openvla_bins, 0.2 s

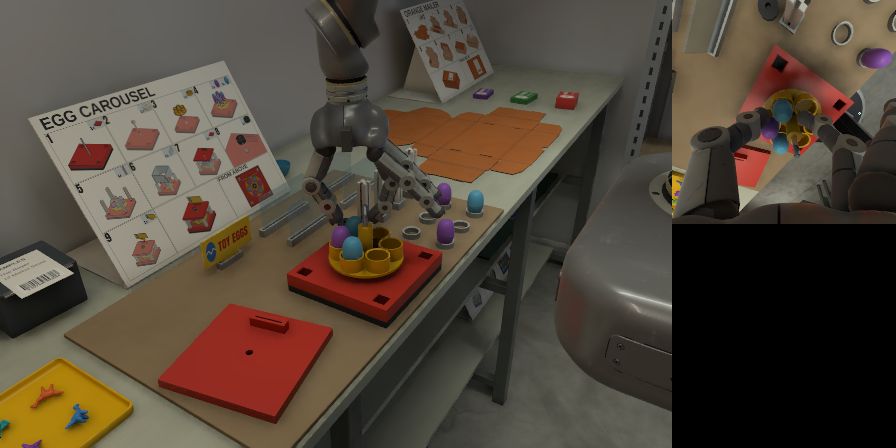R 29 -22 867, 8 88 47, 99 -3 -11, 36, tips 0 -31 176, 30 123 158, 0 29 178, -30 123 158. Base. Camera 1314, -4 -88 -48

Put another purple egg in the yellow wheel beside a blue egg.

142 105 135 128 124 125 61 128 128 128 128 128 128 128 128 128 128 128 128 128 128 128
